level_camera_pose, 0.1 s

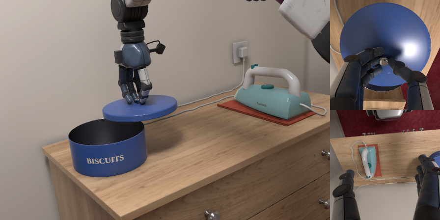R 282 40 1011, 0 100 0, -81 0 -58, 126, tips 0 -75 145, 23 74 147, 0 74 147, -23 74 147. L -92 275 959, 0 100 0, 56 0 -83, 16, tips 0 15 144, 23 -11 145, 0 -19 147, -23 -11 145. Camera 426, -3 31 95, 100 8 0
R571510503500600500419500442126t500500500i500500500m500500500r500500500 L477569490500600500556500417016t500500500i500500500m500500500r500500500

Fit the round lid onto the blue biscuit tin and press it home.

L466570483499600500556500417002t500493498i500501500m500511497
